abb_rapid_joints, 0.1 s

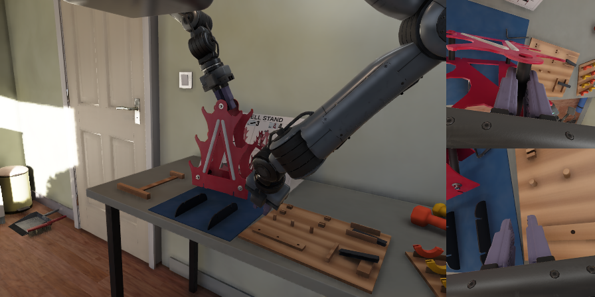R joints 30 53 -123 107 43 -31 -93, 234 -195 77, 54 32 -78, 1 -93 -37, 20. L joints 97 27 -123 123 -37 -22 -1, 380 13 315, 20 -39 -90, 2 -91 40, 14. Torso joints 650. Base. Camera -415 -477 400, 82 52 -24, 54 -84 4
T_ROB_R: MoveAbsJ [30.3,53.2,-123.3,107.1,42.9,-31.3,-93.0], vmax, fine, tool0;
T_ROB_R: g_MoveTo 20.2;
T_ROB_L: MoveAbsJ [97.5,26.6,-123.2,123.2,-36.7,-21.6,-0.8], vmax, fine, tool0;
T_ROB_L: g_MoveTo 14.5;
Set_torso [649.7];
Set_base [0.0,0.0,0.0];

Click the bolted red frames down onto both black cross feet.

T_ROB_R: MoveAbsJ [30.4,53.2,-123.3,107.0,42.8,-31.3,-92.9], vmax, fine, tool0;
T_ROB_L: MoveAbsJ [99.5,26.9,-121.5,127.3,-39.0,-22.2,3.0], vmax, fine, tool0;
T_ROB_L: g_MoveTo 0.0;
